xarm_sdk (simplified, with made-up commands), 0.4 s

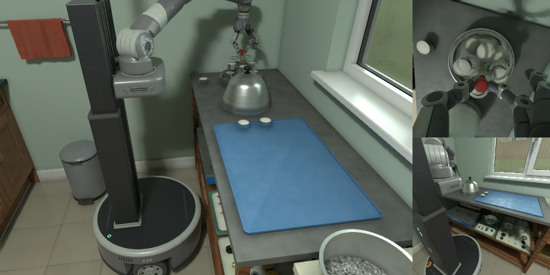R 622 472 984, 0 0 -100, 98 18 0, 22, tips 0 -24 175, 30 94 176, 0 22 177, -30 95 176. Base. Camera 178 -1257 1508, 11 84 -54, 99 -14 -2
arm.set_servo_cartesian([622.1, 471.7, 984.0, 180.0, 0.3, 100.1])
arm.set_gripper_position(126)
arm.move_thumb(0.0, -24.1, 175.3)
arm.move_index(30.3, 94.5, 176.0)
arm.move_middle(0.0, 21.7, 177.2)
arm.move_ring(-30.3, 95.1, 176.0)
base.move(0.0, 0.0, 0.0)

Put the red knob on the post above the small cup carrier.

arm.set_servo_cartesian([623.0, 471.3, 983.8, 179.8, -0.1, 50.6])
arm.set_gripper_position(45)
arm.move_thumb(0.0, -6.5, 168.7)
arm.move_index(30.3, 94.6, 175.9)
arm.move_middle(0.0, -4.9, 165.3)
arm.move_ring(-30.3, 94.8, 176.1)
